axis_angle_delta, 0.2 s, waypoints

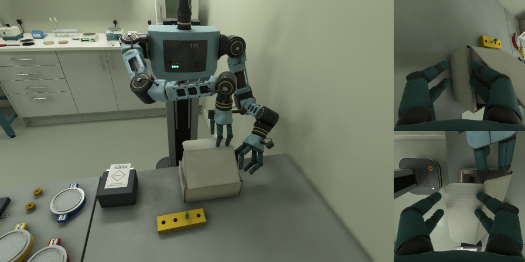R 451 102 978, 3 0 -100, 100 5 3, 61, tips 18 -39 131, 19 38 131, -19 38 131, -19 -39 131. L 538 189 889, 53 -49 -70, -8 -84 53, 36, tips 18 26 131, 19 -26 131, -19 -26 131, -19 28 131. Base. Camera 1041 -94 1469, -78 14 -60, 15 99 4

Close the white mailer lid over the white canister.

right position: 0.2 0.0 -0.2; rotation: 0.13 0.99 -0.03 0.4; gripper: 6.7; thumb: 0.0 0.0 0.0; index: 0.0 0.5 0.0; middle: 0.0 0.5 0.0; ring: 0.0 0.0 0.0
left position: 0.1 -0.1 -0.7; rotation: 1.00 0.03 -0.01 1.0; index: 0.0 0.0 0.0; ring: 0.0 -1.2 -0.1
base: 0.0 0.0 0.0
